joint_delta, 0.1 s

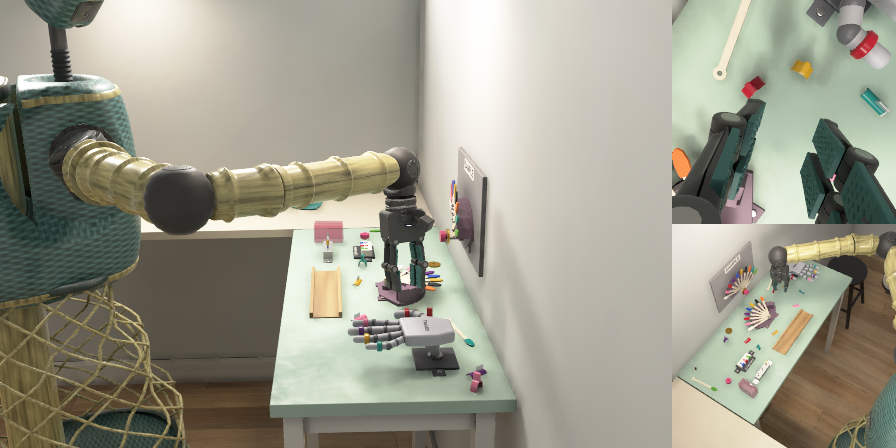R joints 118 80 60 101 -95 -90 111, 645 -640 91, -1 -17 -99, -100 2 0, 42. Torso joints 557. Camera -8 -1924 677, 35 89 -31, 93 -37 -2

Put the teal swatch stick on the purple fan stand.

R484456491395516522494500 T498
